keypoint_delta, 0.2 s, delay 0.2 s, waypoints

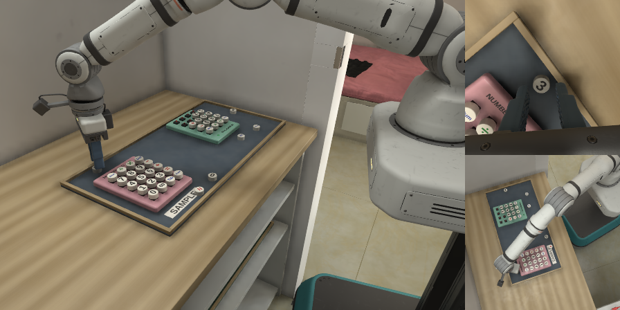R -293 446 708, 1 100 0, -50 1 87, 30. Base. Camera 482, 2 51 86, 100 -4 0

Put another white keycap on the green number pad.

R501510499499500501499500501 B500500500
